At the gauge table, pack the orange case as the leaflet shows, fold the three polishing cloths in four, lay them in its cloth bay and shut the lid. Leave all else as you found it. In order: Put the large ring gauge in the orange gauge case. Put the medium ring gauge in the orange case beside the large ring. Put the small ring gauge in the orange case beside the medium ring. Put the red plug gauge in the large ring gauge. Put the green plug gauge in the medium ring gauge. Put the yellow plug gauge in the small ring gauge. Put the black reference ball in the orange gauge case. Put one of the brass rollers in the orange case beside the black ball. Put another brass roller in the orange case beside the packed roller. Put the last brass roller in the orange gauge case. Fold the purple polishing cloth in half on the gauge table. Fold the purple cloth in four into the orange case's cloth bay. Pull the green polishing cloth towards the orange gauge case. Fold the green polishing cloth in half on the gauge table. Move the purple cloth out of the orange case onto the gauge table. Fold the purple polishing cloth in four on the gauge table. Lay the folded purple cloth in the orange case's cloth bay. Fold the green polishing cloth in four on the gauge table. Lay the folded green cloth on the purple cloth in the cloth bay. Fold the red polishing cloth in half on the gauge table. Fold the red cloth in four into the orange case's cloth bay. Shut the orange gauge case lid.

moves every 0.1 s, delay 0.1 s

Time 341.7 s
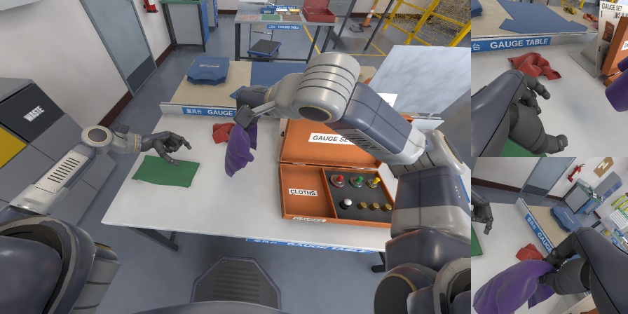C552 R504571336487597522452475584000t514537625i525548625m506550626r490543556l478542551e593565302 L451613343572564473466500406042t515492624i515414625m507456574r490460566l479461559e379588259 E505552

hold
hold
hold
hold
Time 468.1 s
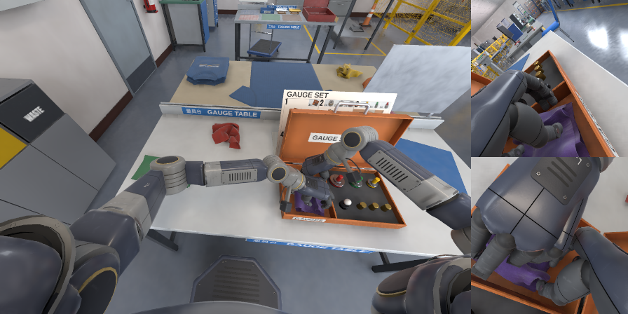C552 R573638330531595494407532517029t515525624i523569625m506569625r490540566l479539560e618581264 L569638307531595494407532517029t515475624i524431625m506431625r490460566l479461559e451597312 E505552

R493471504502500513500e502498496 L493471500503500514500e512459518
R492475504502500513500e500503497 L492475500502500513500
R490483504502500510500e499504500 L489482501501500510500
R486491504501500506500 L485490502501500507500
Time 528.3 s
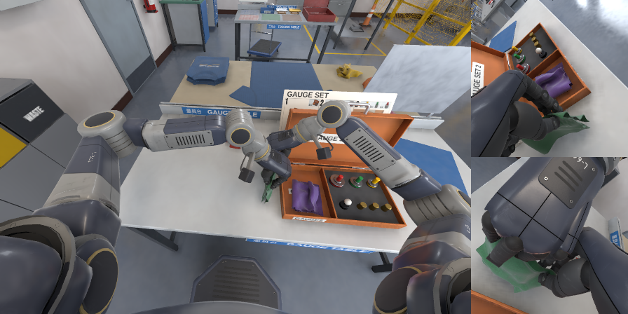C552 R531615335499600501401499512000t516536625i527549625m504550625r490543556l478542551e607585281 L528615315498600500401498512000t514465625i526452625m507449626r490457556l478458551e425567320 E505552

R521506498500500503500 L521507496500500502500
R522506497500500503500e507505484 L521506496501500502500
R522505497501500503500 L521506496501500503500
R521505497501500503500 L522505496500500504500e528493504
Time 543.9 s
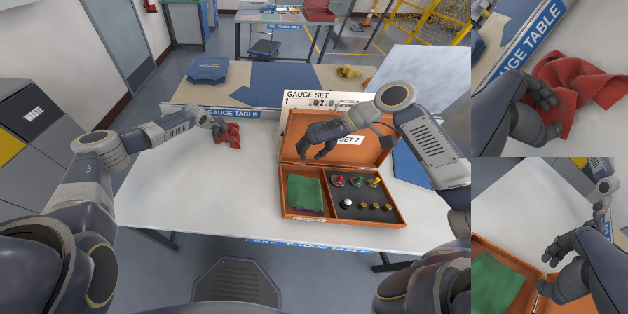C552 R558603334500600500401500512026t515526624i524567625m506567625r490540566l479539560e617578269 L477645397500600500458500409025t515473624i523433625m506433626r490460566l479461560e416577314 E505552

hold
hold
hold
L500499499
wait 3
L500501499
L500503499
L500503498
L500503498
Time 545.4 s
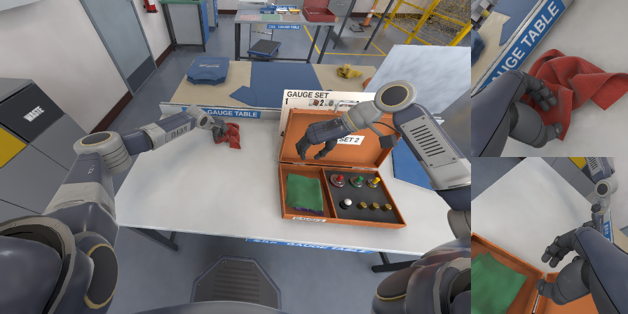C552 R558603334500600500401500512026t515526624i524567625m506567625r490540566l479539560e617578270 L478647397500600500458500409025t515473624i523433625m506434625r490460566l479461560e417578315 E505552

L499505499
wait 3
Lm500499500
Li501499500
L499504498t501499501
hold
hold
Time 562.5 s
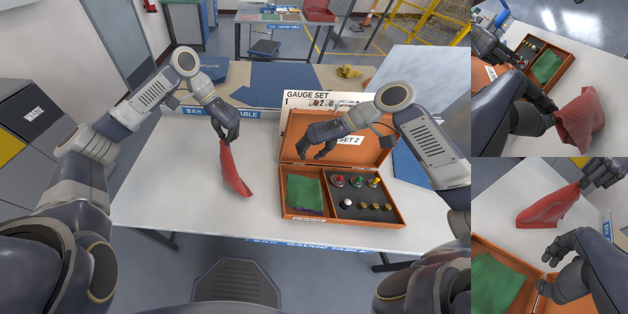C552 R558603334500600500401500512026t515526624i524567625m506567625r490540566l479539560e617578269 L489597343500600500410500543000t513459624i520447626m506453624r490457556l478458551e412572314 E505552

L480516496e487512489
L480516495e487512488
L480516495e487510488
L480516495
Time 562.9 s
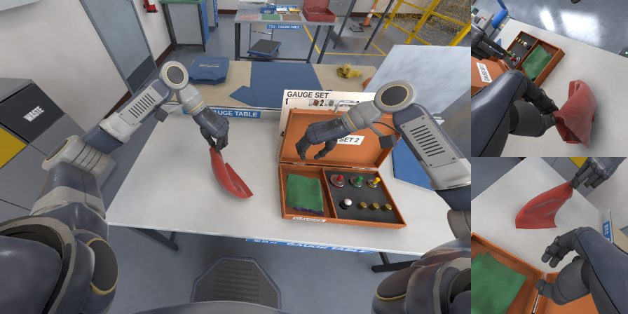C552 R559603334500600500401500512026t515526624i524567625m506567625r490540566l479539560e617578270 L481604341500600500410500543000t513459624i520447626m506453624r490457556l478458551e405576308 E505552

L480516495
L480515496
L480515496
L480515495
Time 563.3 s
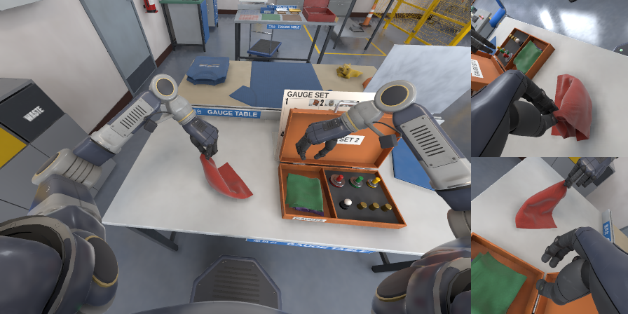C552 R559603334500600500401500512026t515526624i524567625m506567625r490540566l479539560e617578270 L472611340500600500410500543000t513459624i520447626m506453624r490457556l478458551e400581302 E505552

L480516495
L480516496500499500500e490506486
L480515496
L480515495500499500500
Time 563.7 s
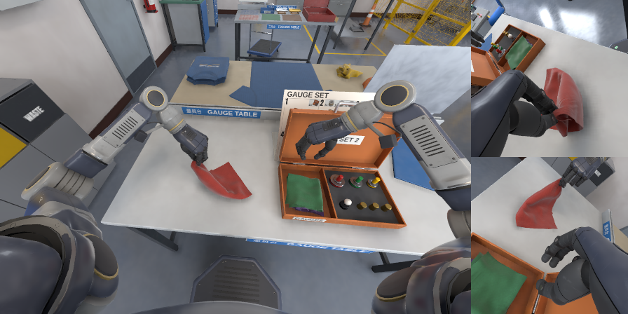C552 R559603334500600500401500512026t515526624i524567625m506567625r490540566l479539560e617578270 L463619338500600500410500543000t513459624i520447626m506453624r490457556l478458551e396586296 E505552

L480515495
L480514495500498500500
L480514495
L482513496500498501500
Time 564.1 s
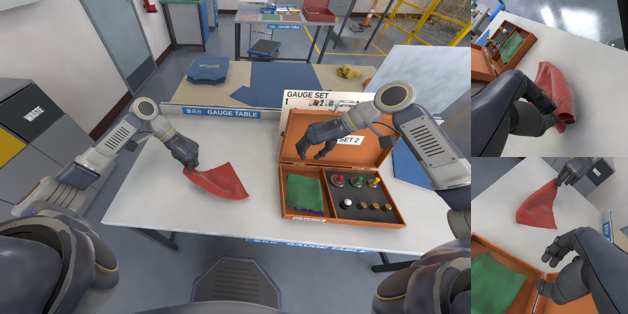C552 R559603334500600500401500512026t515526624i524567625m506567625r490540566l479539560e617578270 L454626337501600500409501540000t513459624i520447626m506453624r490457556l478458551e392590289 E505552

L484512497
L488508497500499500500e496500493
L492505498
L496502499
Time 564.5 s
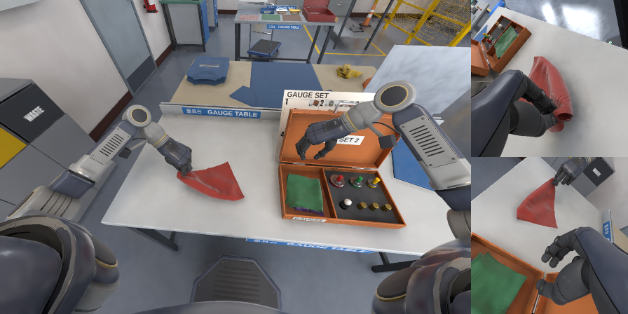C552 R559603334500600500401500512026t515526624i524567625m506567625r490540566l479539560e617579270 L448631335500600500408500539000t513459624i520447626m506453624r490457556l478458551e390592284 E505552

hold
hold
hold
R489499501500503500500t500501500m500499500
R477500503500506500500t500505499i500498499m500497499r500500499l500500499
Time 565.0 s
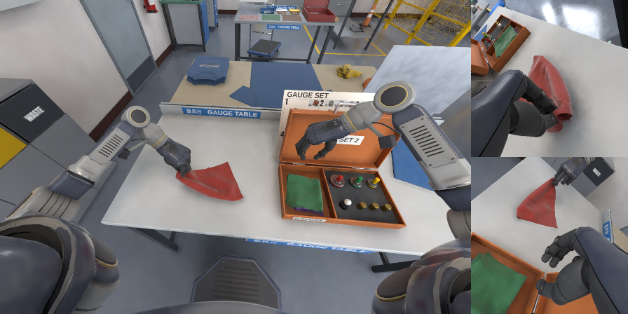C552 R558604334500600500401500513026t515526624i524567625m506567625r490540566l479539560e617579270 L447631336500600500408500539000t513459624i520447626m506453624r490457556l478458551e390592283 E505552

R466502506500508500500t499500500i499500500m500499500r500500501l500499500e494498514 L499500499
R459503508500511500500t500504499i500498500m500498499r500500499l500500499
R457503508500512500500t501508499i499496500m500496499r500500497l500500498
R458505507500513500500t500499500i501500500m500501500r500500501l500500501
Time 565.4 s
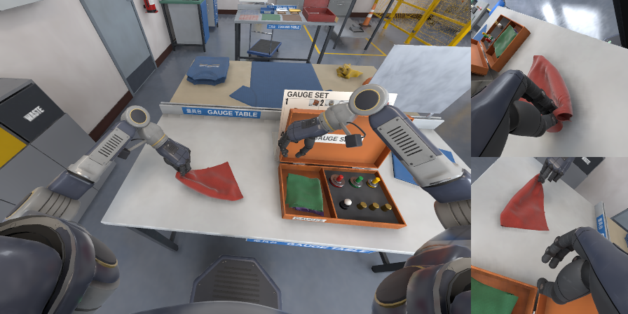C552 R542604337500600500404500527022t515529624i523566625m506565625r490540566l479539559e614578275 L447631336500600500408500539000t513459624i520447626m506453624r490457556l478458551e390592283 E505552

R460506508500514500500t500497501i500501500m500502501r500500501l500500501e488497520
R461508508500514501500e487495520
R462511508501515501500
R462513508501517500500
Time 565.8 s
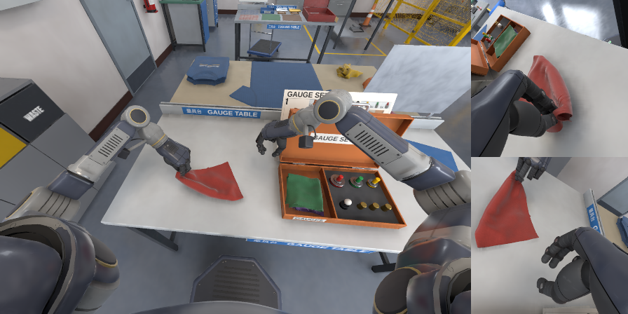C552 R524608341500600499412500547023t515528624i523566625m506566625r490540566l478539560e609576285 L447631335500600500408500539000t513459624i520447626m506453624r490457556l478458551e390592283 E505552

R463516508500517500500
R464519509500517500500
R466522509501518500500
R467523508501517501500e472507519
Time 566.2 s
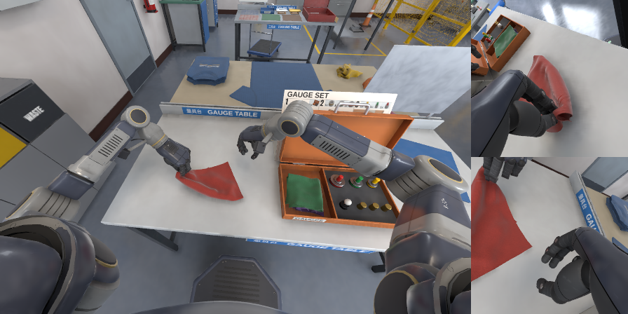C552 R506617346501600499429501570023t515528624i523566625m506566625r490540566l478539560e596578297 L447631335500600500408500539000t513459624i520447626m506453624r490457556l478458551e390592283 E505552

R470525508501516501500
R473526507500514500500
R477529506500512500500
R480530506501511500500
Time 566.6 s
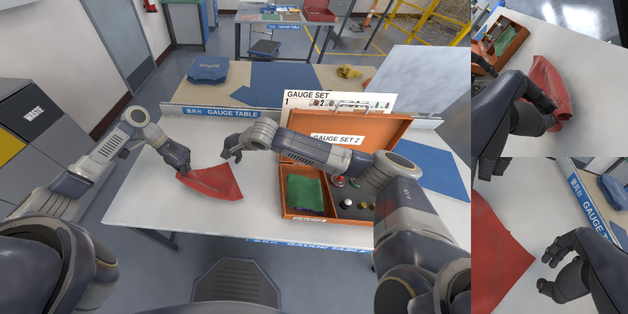C552 R494629350500600499446501584023t515528624i523566625m506566625r490540566l478539560e583583303 L447631335500600500408500539000t513459624i520447626m506453624r490457556l478458551e390592283 E505552

R484531505501509500500e479514503
R489530503500507500500e483512501
R493524502500505500500e488512499
R495517501e492509499
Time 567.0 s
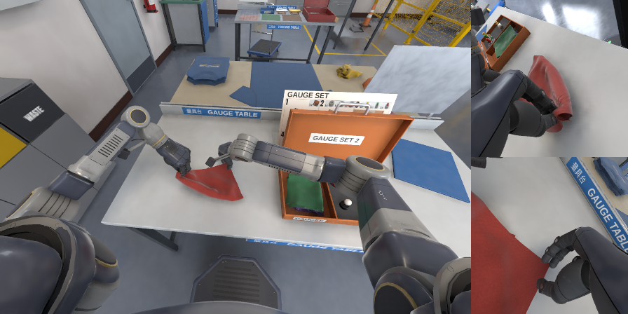C552 R488641352500600499455501589023t515528624i523566625m506566625r490540566l478539560e576588303 L447631335500600500408500539000t513459624i520447626m506453624r490457556l478458551e390592283 E505552

R498508500501501501500e497504499
R501502499
hold
hold
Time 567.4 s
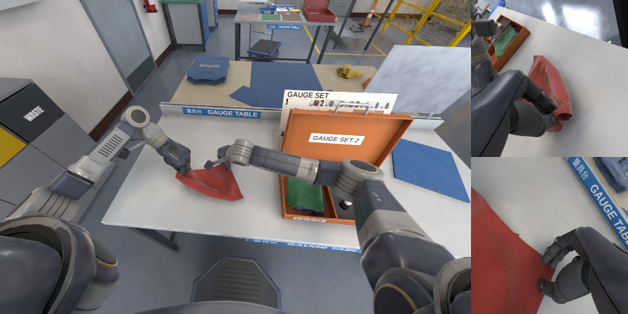C552 R487645352500600500456500590023t515528624i523566625m506566625r490540566l478539560e574590303 L447631335500600500408500539000t513459624i520447626m506453624r490457556l478458551e390592283 E505552

hold
L501499499
hold
R502499499
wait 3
R501501499
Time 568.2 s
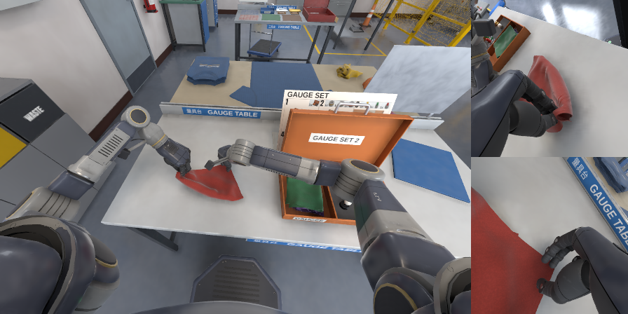C552 R488645352500600500456500590023t515528624i523566625m506566625r490540566l478539560e575590303 L447631335500600500408500539000t513459624i520447626m506453624r490457556l478458551e390592283 E505552

R501505499
R501506499
R501505499
hold
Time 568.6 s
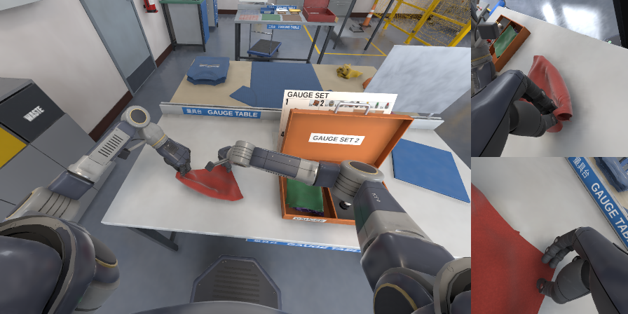C552 R488647352500600500456500590023t515528624i523566625m506566625r490540566l478539560e575591302 L447631335500600500408500539000t513459624i520447626m506453624r490457556l478458551e390592283 E505552

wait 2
Rt500499500
R501503499
Ri501501501
R501502498
hold
Rm500501500
hold
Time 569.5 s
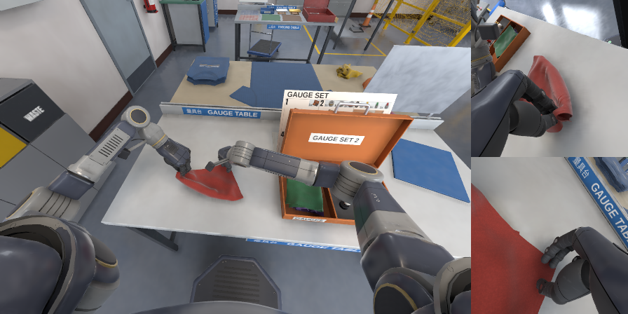C552 R488647353499600500456499590024t515527624i524565626m506566625r490540566l478539560e575591302 L447631336500600500408500539000t513459624i520447626m506453624r490457556l478458551e390592283 E505552

hold
Rt500505500i500494500m500496500
R501503498
Ri500494500m500495500
R501503498t500504500i500494500m500495500
Rt500504500i500494500m500495500
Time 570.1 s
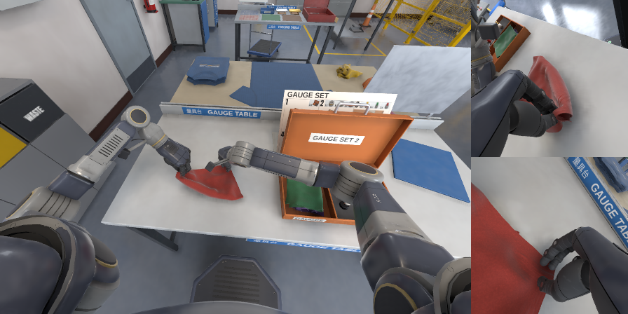C552 R488647353499600500456499590015t515531624i524560626m506562625r490540566l478539560e575592302 L447631336500600500408500539000t513459624i520447626m506453624r490457556l478458551e390592283 E505552

Rt500504500i500494500m500495500
Rt500505500i500493500m500495500
Rt500505500i500494499m500495500
R501503498t500505500i499493499m500495500
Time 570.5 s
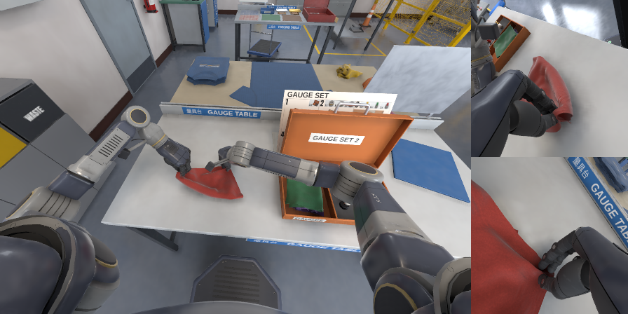C552 R488647353499600500456499590004t515536625i524553626m506556625r490540566l478539560e575592302 L447631336500600500408500539000t513459624i520447626m506453624r490457556l478458551e390592283 E505552

Rt500505500m500495500
Rt500501500i499498500m500495500
Rm500494500
Rt500508498i499496499m500497499
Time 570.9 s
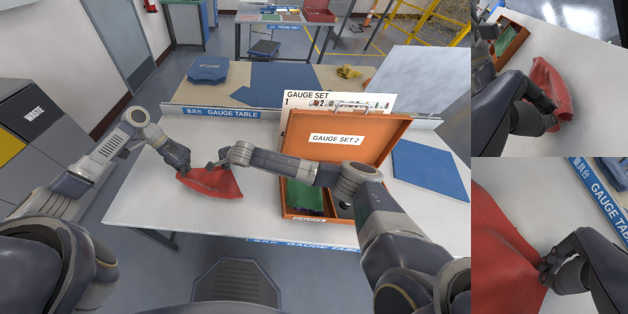C552 R487647353499600500456500590000t515537625i524551626m506552626r490540566l478539560e575591303 L447631336500600500408500539000t513459624i520447626m506453624r490457556l478458551e390592283 E505552

Rt502518494i498492497m499494496r500500498l501500498
R502502498t503528489i496488495m499491494r500500497
Rt503530487i495486494m498489493l501500497
R501503499r500500497
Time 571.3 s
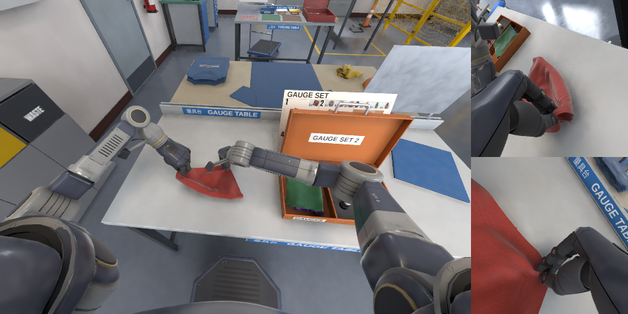C552 R488647353499600500456500590000t515538625i525550626m507550625r490540564l479539558e574591303 L447631336500600500408500539000t513459624i520447626m506453624r490457556l478458551e390592283 E505552

Ri496485493r500500497l501500497
Ri497484493
Rr500500497l500500498
Rl500500498
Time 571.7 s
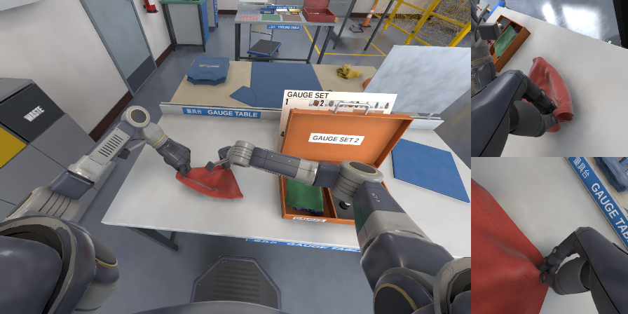C552 R488647353499600500456500590000t515538625i523551626m508549625r490540561l479539555e574591303 L447631336500600500408500539000t513459624i520447626m506453624r490457556l478458551e390592283 E505552

Ri494486494r500501497l500500498
Rt503529487l500501498
Rr500501498
Ri496485494l500501499
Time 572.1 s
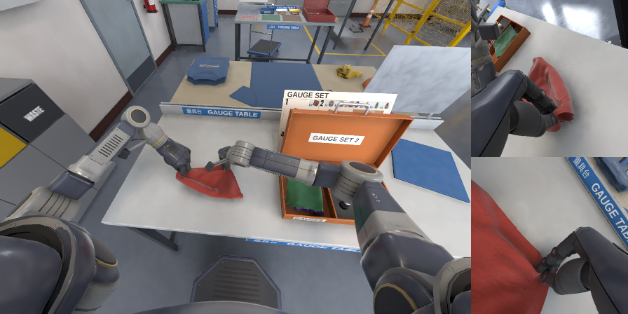C552 R487647353499600500456500590000t514539625i524550626m508549625r490541558l479540553e574591303 L447631336500600500408500539000t513459624i520447626m506453624r490457556l478458551e390592283 E505552

Rr499501499l500501499
hold
R502503498l500501499
Rr500501499
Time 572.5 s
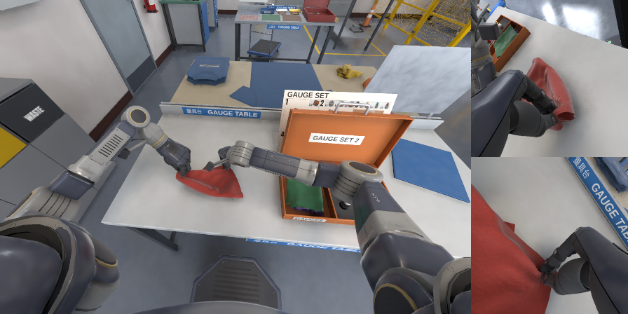C552 R487647353499600500456500590000t512539625i519551626m508549625r490541557l478541552e574591303 L447631336500600500408500539000t513459624i520447626m506453624r490457556l478458551e390592283 E505552

R502504499
Rr500502499
R502503499
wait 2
R503496498500501499500 L502494498
R505489498 L503488497500501500500
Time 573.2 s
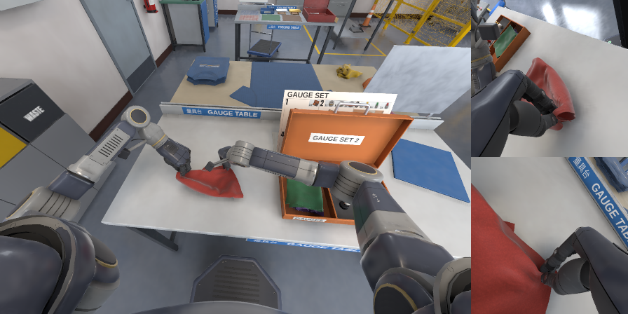C552 R488647353500600500456500590000t512539625i519551626m508549625r490543556l478542551e574592303 L447631336500600500408500539000t513459624i520447626m506453624r490457556l478458551e390592283 E505552

R505480498500502500500 L503483497500502500500
R507473498500503500500 L504480497500503501500
R507471499500503500500e505487505 L504478497
R506472499500502500500e505485505 L504478498500502500500
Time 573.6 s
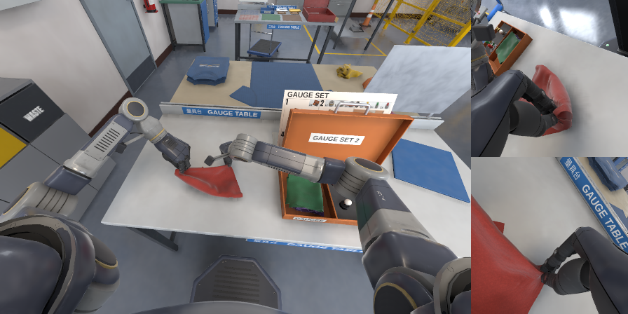C552 R490637352500600500460500591000t512539625i519551626m508548624r490543556l478542551e576589303 L449623334500600499409500542000t513459624i520447626m506453624r490457556l478458551e390589285 E505552

R506472499500501500500 L504479499
R506472499500501500500 L505479500
R507473500 L505479502e500487509
R507473501 L505479504
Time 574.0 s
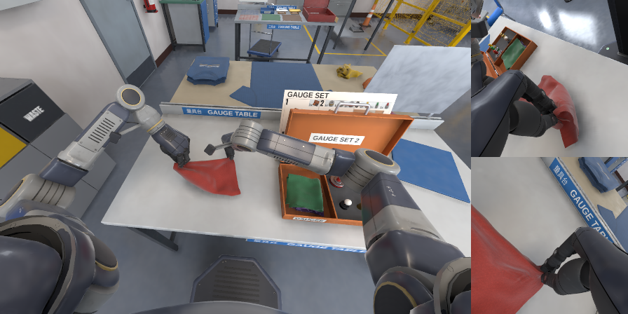C552 R493624352500600500461500592000t512539625i519551626m508548624r490543556l478542551e579582305 L450613335500600500410500543000t513459624i520447626m506453624r490457556l478458551e389583289 E505552

R507473503 L505479506
R507473505e503484504 L505479506
R507473506 L505480507
R507473507 L505480507e501480510
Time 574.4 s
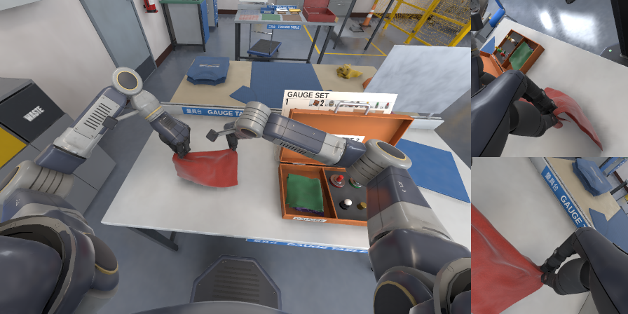C552 R495613354500600500461500592000t512539625i519551626m508548624r490543556l478542551e580577306 L452605338500600499410500543000t513459624i520447626m506453624r490457556l478458551e390579293 E505552

R508473508 L504479507e499473509
R508473509 L504479507e502478509
R507474509 L504480507e505486509
R506474509 L504480506e506486510
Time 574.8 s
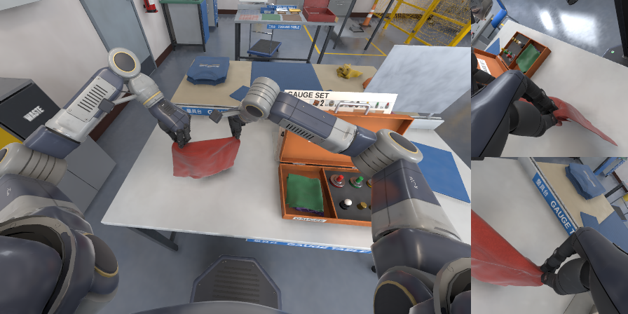C552 R498600359500600500461500592000t512539625i519551626m508548624r490543556l478542551e580569308 L454595342500600500410500543000t513459624i520447626m506453624r490457556l478458551e391569298 E505552

R506474509 L504480506
R506474509 L504480507
R506475510 L503480508
R506476510 L503481507e506482507
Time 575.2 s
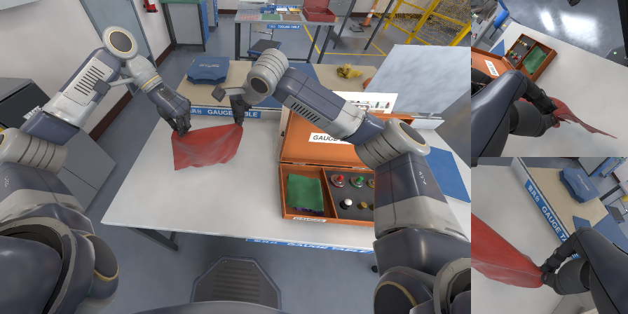C552 R501589363500600500461500592000t512539625i519551626m508548624r490543556l478542551e579563309 L455586346500600499410500543000t513459624i520447626m506453624r490457556l478458551e394562302 E505552

R505477510 L503482507e504477505
R504480509e498493501 L503485506e505481505
R504486506e496492502 L502489504
R503490504e499492501 L501492502
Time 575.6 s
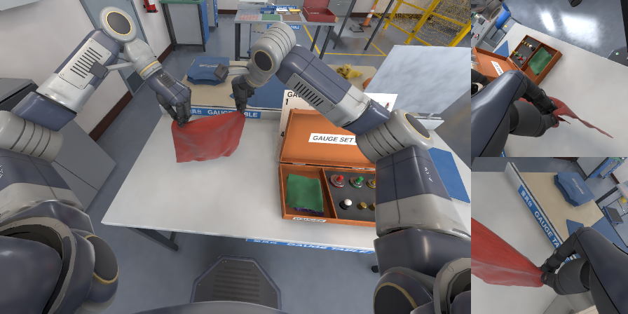C552 R502581367500600500461500592000t512539625i519551626m508548624r490543556l478542551e578559310 L456580349500600499410500543000t513459624i520447626m506453624r490457556l478458551e396556303 E505552

R502494502 L501495500
L500498499
hold
hold
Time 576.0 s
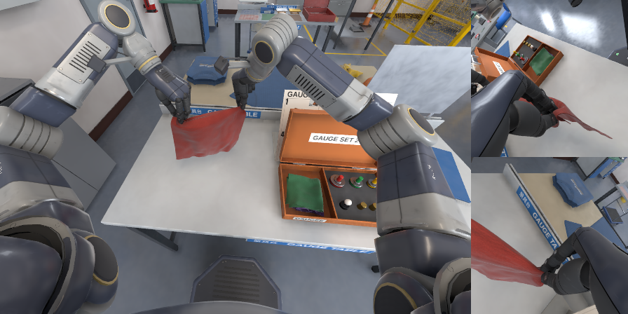C552 R502579368500600500461500592000t512539625i519551626m508548624r490543556l478542551e577557310 L456578349500600499410500543000t513459624i520447626m506453624r490457556l478458551e397554304 E505552

hold
hold
hold
hold
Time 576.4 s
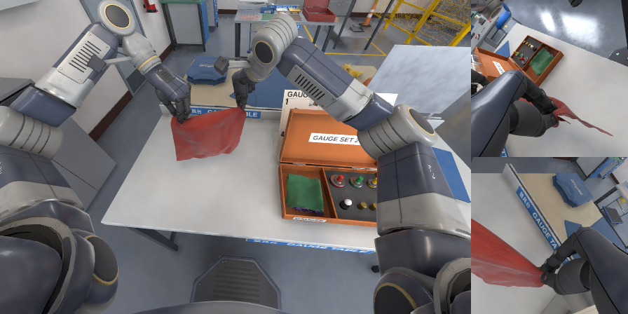C552 R502579368500600500461500592000t512539625i519551626m508548624r490543556l478542551e577557310 L456578349500600500410500543000t513459624i520447626m506453624r490457556l478458551e397554304 E505552

hold
hold
hold
hold
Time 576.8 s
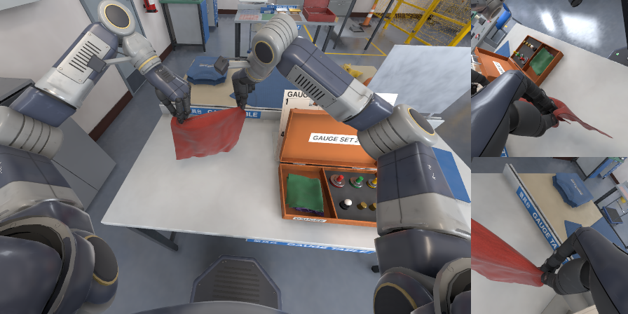C552 R502579368500600500461500592000t512539625i519551626m508548624r490543556l478542551e577557310 L456578349500600500410500543000t513459624i520447626m506453624r490457556l478458551e397554304 E505552

hold
hold
hold
hold
